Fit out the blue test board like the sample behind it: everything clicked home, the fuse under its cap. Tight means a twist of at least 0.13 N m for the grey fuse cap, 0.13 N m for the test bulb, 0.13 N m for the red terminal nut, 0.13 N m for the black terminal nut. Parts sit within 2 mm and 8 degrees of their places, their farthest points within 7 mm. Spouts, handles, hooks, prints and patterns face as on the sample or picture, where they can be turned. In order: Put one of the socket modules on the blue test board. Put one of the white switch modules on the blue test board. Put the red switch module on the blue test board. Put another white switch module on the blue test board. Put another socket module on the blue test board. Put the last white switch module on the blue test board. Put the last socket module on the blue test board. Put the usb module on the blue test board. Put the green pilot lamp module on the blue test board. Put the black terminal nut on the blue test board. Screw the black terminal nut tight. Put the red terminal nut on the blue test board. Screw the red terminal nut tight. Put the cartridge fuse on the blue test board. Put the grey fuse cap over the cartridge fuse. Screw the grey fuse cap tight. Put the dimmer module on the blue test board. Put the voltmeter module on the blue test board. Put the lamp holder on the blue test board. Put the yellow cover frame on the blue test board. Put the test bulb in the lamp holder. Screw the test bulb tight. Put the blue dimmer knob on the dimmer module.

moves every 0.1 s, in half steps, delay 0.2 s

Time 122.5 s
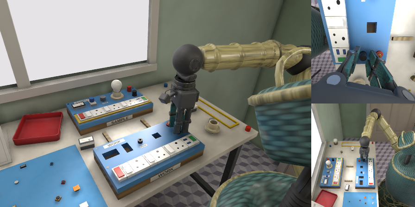C531 R524608395500600500462500592027e636561435

R501500498500458500500
hold
R500500500
R500500500501526498500e503486492
R500500500501568498496
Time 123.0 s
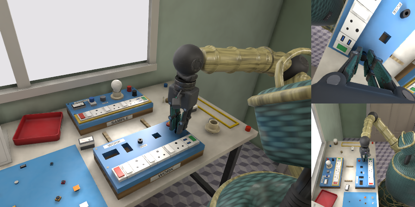C531 R524608395499600500423499563016e633571442

R500500500500598500500e522444462
R500500500500610500500e523442457
R500500500500610500500
R500500500500610500500e520438451
R500500500500610500500e516442450
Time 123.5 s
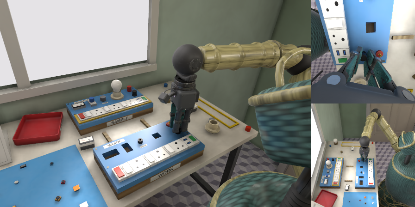C531 R524608395500600500485500599016e637561435

R500500500500610500500e515442444
R500500500500610500500e513440440
R500500500500608500500e511440436
R500500500500608500500e507440434
R500500500502608501500e505442430
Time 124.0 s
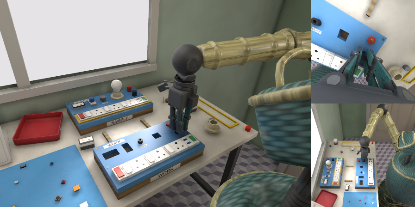C531 R524608395500600500577500564016e641544421

R500500500502608501500
R500500500500610500500e498442420
R498500499501610498500e493444417
R500500500501608498500e489446411
R500500500501608498500e484446408
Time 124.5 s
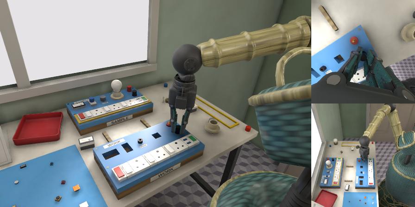C531 R524608395500600499595500468016e642529401

R500500500501608498500e479446402
R500500500501584498500
R500500500501542498500
hold
hold
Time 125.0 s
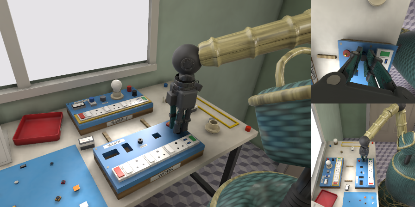C531 R524608395500600499536500407016e638515378

R500500500501498498511
Re500502507
hold
R498500499500500500500
R498500499500492500500
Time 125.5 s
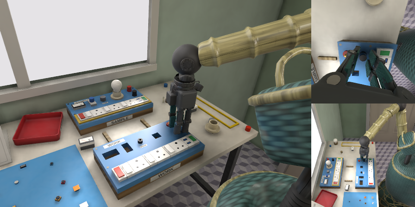C531 R524608395500600500535500406027e637515377

R500500500500454500500e512520542
R500500500500414500500e520540580
R500502503500396500500e518552596
R500500500500392500500
R498500499498392499500e510556590
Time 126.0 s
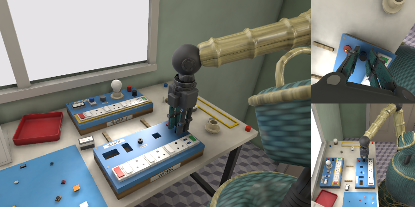C531 R524608395500600500571500429027e640519386

R500500500498392499500e504560588
R499502502498392499500e501560582
R501500498500392500500e499560575
R498500499500392500500
R500502500498392499500e490560566
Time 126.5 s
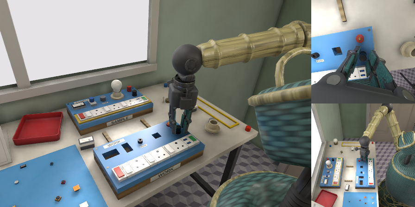C531 R524608395500600500597500523027e642534409

R498500499498392499500e487562564
R500500500500392500500e485562560
R500500500500392500500
R500502500500392500500e480560552
R500502500501392498500e476562552
